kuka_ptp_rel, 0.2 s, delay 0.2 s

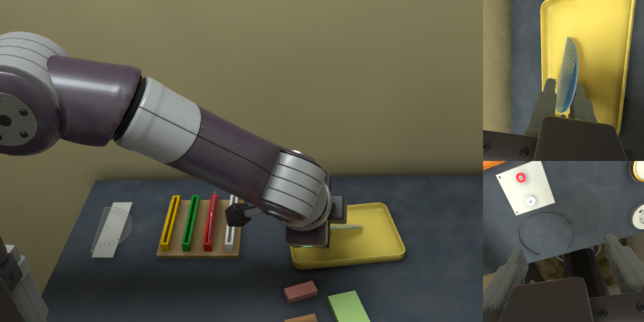R joints -32 29 33 84 0 34 32, 413 32 256, 0 0 -100, 0 -100 0, 94. L joints 14 118 -12 20 -49 46 19, 597 447 37, 14 59 -79, 3 -80 -60, 20. Torso joints 881. Camera 617 -87 552, -19 78 -60, 98 19 -7

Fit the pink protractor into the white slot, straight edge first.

R: PTP_REL {A1 -0.03, A2 0.22, A3 0.11, A4 -0.10, A5 -0.02, A6 -0.23, A7 0.04}
L: PTP_REL {A1 -0.93, A2 -2.43, A3 1.11, A4 4.86, A5 -2.84, A6 -1.56, A7 4.75}
SET_torso({t1 2.0})
